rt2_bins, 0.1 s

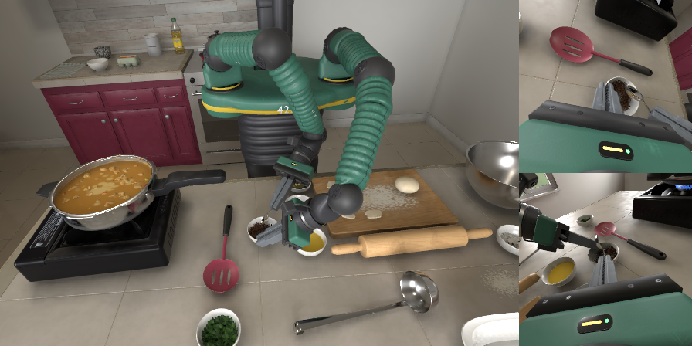R 455 -62 64, 71 -56 -43, -60 -80 4, 2. L 555 -104 36, -22 -68 -70, -97 11 21, 5. Base. Camera 1044 -106 626, -80 1 -60, 5 100 -5

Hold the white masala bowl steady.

0 124 126 129 128 131 123 255 128 128 128 128 128 128 255 128 128 128
